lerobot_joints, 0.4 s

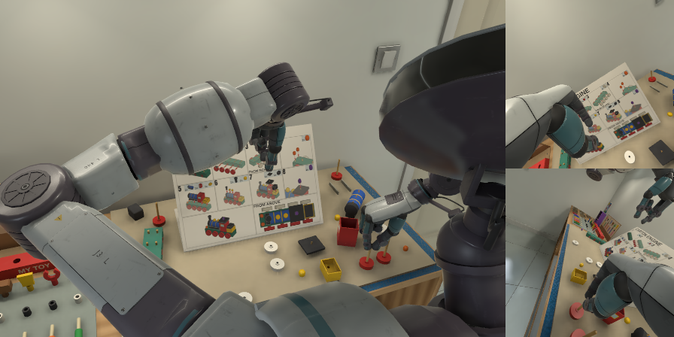R joints 100 79 -87 129 95 -40 -26, 530 -220 90, 4 10 -99, 38 92 11, 0, tips 21 47 153, 25 67 155, 9 56 78. L joints 117 36 -74 119 59 -97 77, 683 22 302, 0 0 -100, -100 0 0, 10, tips 22 -36 153, 24 -78 154, 8 -54 92. Torso joints 418. Base. Camera -66 326 822, 78 -28 -56, -33 -94 2
{"right_j1.pos": 100.1, "right_j2.pos": 78.7, "right_j3.pos": -87.1, "right_j4.pos": 128.9, "right_j5.pos": 95.5, "right_j6.pos": -39.8, "right_j7.pos": -26.1, "right_grip.pos": 0, "right_thumb_x.pos": 21.4, "right_thumb_y.pos": 46.7, "right_thumb_z.pos": 153.4, "right_index_x.pos": 24.7, "right_index_y.pos": 67.1, "right_index_z.pos": 155.2, "right_middle_x.pos": 8.8, "right_middle_y.pos": 55.6, "right_middle_z.pos": 78.4, "left_j1.pos": 116.9, "left_j2.pos": 36.0, "left_j3.pos": -74.0, "left_j4.pos": 119.0, "left_j5.pos": 59.0, "left_j6.pos": -97.1, "left_j7.pos": 76.5, "left_grip.pos": 8, "left_thumb_x.pos": 21.6, "left_thumb_y.pos": -36.0, "left_thumb_z.pos": 152.8, "left_index_x.pos": 23.6, "left_index_y.pos": -77.6, "left_index_z.pos": 154.2, "left_middle_x.pos": 8.2, "left_middle_y.pos": -54.3, "left_middle_z.pos": 91.9, "t1.pos": 418.4, "forward.pos": 0.0, "left.pos": 0.0, "turn_left.pos": 0.0}

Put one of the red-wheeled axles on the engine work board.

{"right_j1.pos": 102.1, "right_j2.pos": 76.7, "right_j3.pos": -84.3, "right_j4.pos": 128.5, "right_j5.pos": 99.7, "right_j6.pos": -44.3, "right_j7.pos": -28.1, "right_grip.pos": 0, "right_thumb_x.pos": 22.4, "right_thumb_y.pos": 54.2, "right_thumb_z.pos": 151.4, "right_index_x.pos": 25.8, "right_index_y.pos": 59.6, "right_index_z.pos": 152.8, "right_middle_x.pos": 8.8, "right_middle_y.pos": 55.6, "right_middle_z.pos": 78.2, "left_j1.pos": 118.5, "left_j2.pos": 38.0, "left_j3.pos": -71.3, "left_j4.pos": 117.2, "left_j5.pos": 61.7, "left_j6.pos": -95.5, "left_j7.pos": 70.2, "left_grip.pos": 9, "left_thumb_x.pos": 21.4, "left_thumb_y.pos": -36.2, "left_thumb_z.pos": 152.6, "left_index_x.pos": 23.2, "left_index_y.pos": -80.7, "left_index_z.pos": 154.6, "left_middle_x.pos": 8.1, "left_middle_y.pos": -54.3, "left_middle_z.pos": 93.2, "t1.pos": 418.5, "forward.pos": 0.0, "left.pos": 0.0, "turn_left.pos": 0.0}
